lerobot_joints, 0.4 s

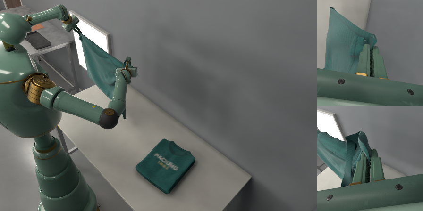R joints 62 62 -66 110 73 -26 -168, 549 -193 624, 71 62 -33, 68 -73 9, 4. L joints 74 62 -61 97 95 -94 -30, 549 379 621, 53 0 -85, 85 0 53, 3. Torso joints 675. Base. Camera -224 -1188 1496, 53 51 -68, 72 -69 5
{"right_j1.pos": 61.8, "right_j2.pos": 61.9, "right_j3.pos": -66.4, "right_j4.pos": 109.9, "right_j5.pos": 73.4, "right_j6.pos": -26.0, "right_j7.pos": -168.1, "right_grip.pos": 4, "left_j1.pos": 74.4, "left_j2.pos": 61.6, "left_j3.pos": -61.3, "left_j4.pos": 96.9, "left_j5.pos": 95.4, "left_j6.pos": -93.8, "left_j7.pos": -29.9, "left_grip.pos": 3, "t1.pos": 675.3, "forward.pos": 0.0, "left.pos": 0.0, "turn_left.pos": 0.0}

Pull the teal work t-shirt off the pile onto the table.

{"right_j1.pos": 87.1, "right_j2.pos": 63.6, "right_j3.pos": -97.9, "right_j4.pos": 110.2, "right_j5.pos": 56.9, "right_j6.pos": -13.6, "right_j7.pos": -174.8, "right_grip.pos": 2, "left_j1.pos": 74.4, "left_j2.pos": 61.7, "left_j3.pos": -61.3, "left_j4.pos": 97.0, "left_j5.pos": 95.3, "left_j6.pos": -93.8, "left_j7.pos": -29.8, "left_grip.pos": 1, "t1.pos": 675.6, "forward.pos": 0.0, "left.pos": 0.0, "turn_left.pos": 0.0}
